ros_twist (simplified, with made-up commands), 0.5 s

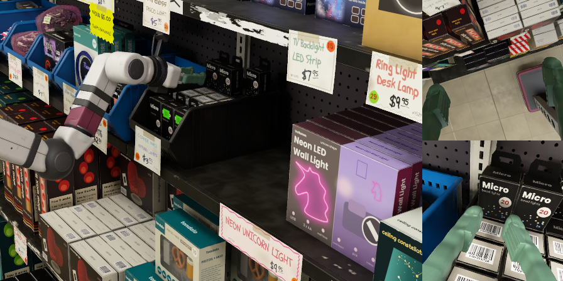R 697 -172 166, 94 20 -26, 17 -98 -12, 24. L 290 286 258, 43 -4 -90, -7 -100 1, 100. Camera -185 -1490 612, 54 76 -36, 82 -57 2

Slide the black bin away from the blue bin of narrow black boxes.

right_twist: {linear: {x: 0.012, y: 0.073, z: 0.010}, angular: {x: -0.09, y: 0.28, z: -0.10}}
right_gripper: {position: 0.024}
left_twist: {linear: {x: 0.000, y: 0.000, z: 0.000}, angular: {x: 0.00, y: 0.00, z: 0.00}}
left_gripper: {position: 0.100}
